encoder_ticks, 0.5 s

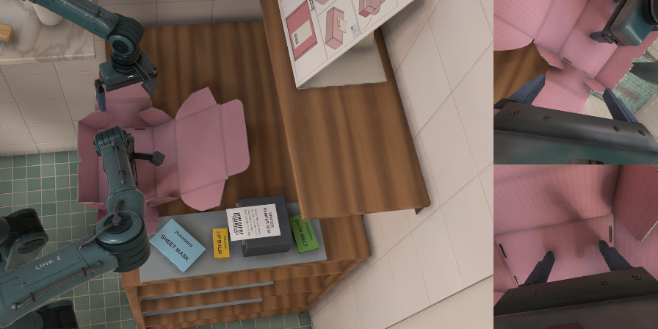R joints 86 -1 -119 79 82 -62 101, 450 41 776, 15 -4 -99, -27 -96 0, 85. L joints 97 37 -113 84 106 -73 -46, 501 193 887, -11 -10 -99, -99 -3 11, 110. Torso joints 385. Base. Camera 316 -525 2156, 27 32 -91, 90 -43 11
3026,2036,690,2946,2979,1346,3198,85,3146,2470,767,3005,3257,1220,1525,110,385,0,0,2048

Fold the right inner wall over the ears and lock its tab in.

3015,2039,683,2945,2972,1359,3196,85,3086,2310,783,2759,3276,1138,1221,110,384,0,0,2048
